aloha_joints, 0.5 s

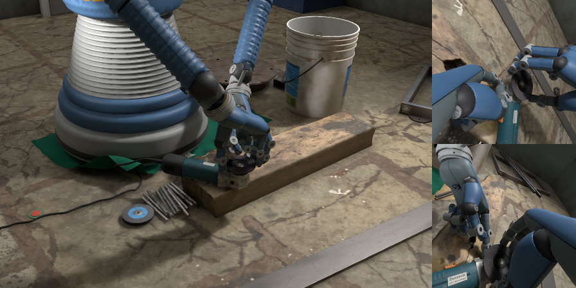R joints 57 2 58 32 -25 -29 -91, 650 10 185, 0 -1 -100, 18 98 -1, 92, tips 26 14 198, 42 132 200, 11 131 200, -19 68 91. L joints 27 26 91 63 -90 10 77, 529 16 174, 15 -95 -26, -67 -29 69, 0, tips 55 -124 151, 50 -175 193, 10 -65 103, -18 -60 95. Torso joints 20. Camera 1628 -858 976, -68 54 -49, 61 79 1
[0.465, 0.461, 1.590, 1.099, -1.576, 0.177, 1.338, 0.00, 0.055, -0.124, 0.151, 0.050, -0.175, 0.193, 0.010, -0.065, 0.103, -0.018, -0.060, 0.095, 0.997, 0.041, 1.020, 0.557, -0.433, -0.512, -1.594, 0.60, 0.026, 0.014, 0.198, 0.042, 0.132, 0.200, 0.011, 0.131, 0.200, -0.019, 0.068, 0.091, 0.020]

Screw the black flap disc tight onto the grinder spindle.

[0.481, 0.462, 1.564, 1.101, -1.617, 0.186, 1.391, 0.00, 0.055, -0.124, 0.151, 0.051, -0.176, 0.193, 0.009, -0.065, 0.104, -0.018, -0.060, 0.095, 1.159, 0.059, 0.667, 0.979, -0.161, 0.158, -1.063, 0.50, 0.028, 0.043, 0.196, 0.041, 0.118, 0.199, 0.011, 0.118, 0.197, -0.019, 0.069, 0.090, 0.020]
